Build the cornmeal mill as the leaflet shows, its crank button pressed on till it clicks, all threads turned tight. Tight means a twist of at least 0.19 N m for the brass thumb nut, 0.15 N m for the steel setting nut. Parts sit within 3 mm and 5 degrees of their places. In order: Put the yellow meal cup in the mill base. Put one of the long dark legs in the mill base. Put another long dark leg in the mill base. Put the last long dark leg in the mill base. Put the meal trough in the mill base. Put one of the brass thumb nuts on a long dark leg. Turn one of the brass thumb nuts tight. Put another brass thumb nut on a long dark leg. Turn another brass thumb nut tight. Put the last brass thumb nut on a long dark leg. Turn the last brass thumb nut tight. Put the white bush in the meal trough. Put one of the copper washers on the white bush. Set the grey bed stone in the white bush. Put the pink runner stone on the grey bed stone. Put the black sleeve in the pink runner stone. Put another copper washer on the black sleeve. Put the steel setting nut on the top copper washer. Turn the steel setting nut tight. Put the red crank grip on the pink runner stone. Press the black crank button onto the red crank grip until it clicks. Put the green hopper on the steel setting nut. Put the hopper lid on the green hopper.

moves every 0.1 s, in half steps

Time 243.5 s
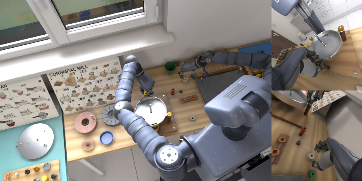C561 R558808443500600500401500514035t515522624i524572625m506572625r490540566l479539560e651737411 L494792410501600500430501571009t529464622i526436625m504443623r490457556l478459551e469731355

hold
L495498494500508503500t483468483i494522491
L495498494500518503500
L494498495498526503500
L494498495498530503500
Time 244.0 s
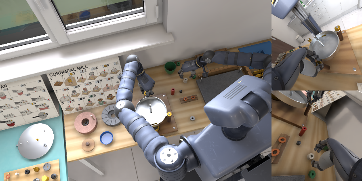C561 R557808443500600500401500514035t515522624i524572625m506572625r490540566l479539560e651737411 L493792410502600500438501578009t529463622i525436625m504443623r490457556l478459551e471730357

L494498495500526503500
L492498494500522503500e506488509
Li495524490m502512493
hold
L492498494
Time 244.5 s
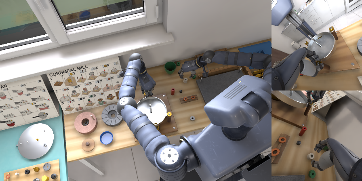C561 R558808443500600500401500514035t515522624i524572625m506572625r490540566l479539560e651737411 L494793410502600500450501587009t530463622i525435625m505444623r490457556l478459551e473729359

L490498493499502504500m501510494
Lt487475489i496519494m500507496
Lt495492498i499506499m500502499
Lt500501500i500499500m500499500
Lt500503500i500498500m501497500
L491498496t499504500i500497500m501496500
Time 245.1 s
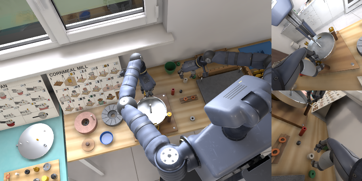C561 R558808443500600500401500514035t515522624i524572625m506572625r490540566l479539560e651737411 L494792410501600500451500587011t532465622i525433626m504444623r490457556l478459551e473729359

Lt499504500i500496499m501494500
Lt492511502i500494500m501488501r500502504l500500503
Lt489510502i499497500m501488501r500501504l500501503
Lt488508502m502489501r500502507l501502506
Lt492503501m501497501l500501503
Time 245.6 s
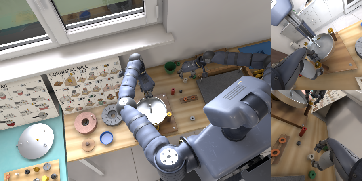C561 R557808443500600500401500514035t515522624i524572625m506572625r490540566l479539560e651737412 L492792410500600500451500587034t521476624i524428626m506427625r490459561l478460555e473728359

L503500500500496500500t495501500m501502500r500501505l500500503
L501500498500476500500m500503500r500500502l500500502
L498500499500452500500r500500502
L497500498500430500500t499501500
L498500496501412498500l500500501e435518440
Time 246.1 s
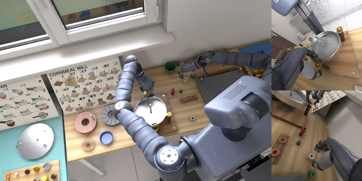C561 R557808443500600500401500514035t515522624i524572625m506572625r490540566l479539560e651737411 L493792410500600500425500566034t516477624i524428626m506428625r490460566l478460558e467731354

L500500497501406498500
L502500497500408500500
L502498497500420500500l501501501
L501498498501438498500e461506445
L500500500501466498500
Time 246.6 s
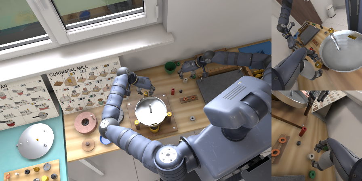C561 R557808443500600500401500514035t515522624i524572625m506572625r490540566l479539560e651737411 L493792409500600499400500495035t515478624i524428626m506428625r490460566l479461560e453735336

hold
hold
Lt500497500i500505500m500504500
Lt500496500i500506500m500505500
Li500506500m500505500
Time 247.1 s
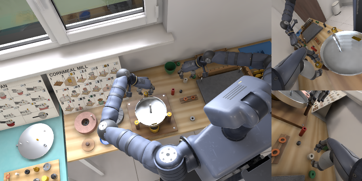C561 R557808443500600500401500514035t515522624i524572625m506572625r490540566l479539560e651737411 L493792409500600500400500491029t515476624i524432626m506432625r490460566l479461560e452735335

Lt500497500i500506500m500505500
Lt500497500i500506500m500505500
Lt500497500i500501500m500501500
Lt500496500m500499499
L498500499
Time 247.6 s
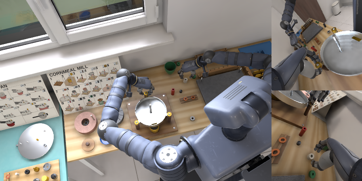C561 R557808443500600500401500514035t515522624i524572625m506572625r490540566l479539560e651737411 L493792409500600500400500491021t516471624i524436626m506435625r490460566l479461560e452735335

Lt499500500i499503499m500501500
Lt501487496i498511497m500509497r500500498l500499498
Lt502478492i498515495m499514495r500500497l500500497
Lt503474490i498516494m499514494r500500497
Lt503472489i497516494m499514494r500500497l501500497
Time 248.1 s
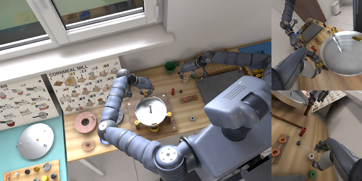C561 R557808443500600500401500514035t515522624i524572625m506572625r490540566l479539560e651737411 L493792409500600500400500491016t516469624i525439625m506437625r490460563l479461557e452735335

L499498502500512500500r500500497
L499498502500526500500m500514494r500500497l501499498
L499498502500538500500t503471488i497517494m500515494r500500497l500500498
L499500502500548500500t502467485i497520493m500517493l500500498
L499500502500552500500t501464482i496521491m500518491r500499497l500500498
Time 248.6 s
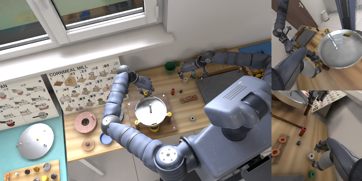C561 R557808443500600500401500514035t515522624i524572625m506572625r490540566l479539560e651737411 L493792409501600500402501518014t519467624i525439625m505438625r491460559l479460554e456734341

L500500500502552501500t500463481i495522491m501519491l500499498
L500500500502552501500t497464481i495522490
L497500500499552502500i497523490m500518491r499499499l500499499e535482543
L494500498499552502500t491464481m499517491l500499499
L494500498499550502500
